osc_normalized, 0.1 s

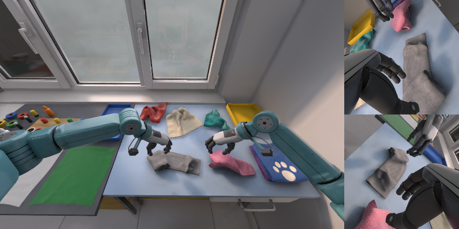R 464 -197 818, 0 0 -100, 21 98 0, 40, tips 15 19 124, 21 74 125, 4 75 126. L 470 61 801, -4 13 -99, -31 94 14, 52, tips 15 -13 124, 21 -80 125, 4 -80 125. Base. Head 0 43. Camera 178 0 1302, 73 0 -68, 0 -100 0

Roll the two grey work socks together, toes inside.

[0.000, 0.000, 0.000, 0.000, 0.000, 0.000, 0.17, 0.000, 0.000, 0.000, 0.000, 0.000, 0.000, 0.000, 0.000, 0.000, -0.004, 0.018, -0.014, -0.092, -0.036, -0.012, -0.07, 0.000, 0.000, 0.000, 0.000, 0.000, 0.000, 0.000, 0.000, 0.000, 0.000, 0.000, 0.000, 0.000, 0.000]
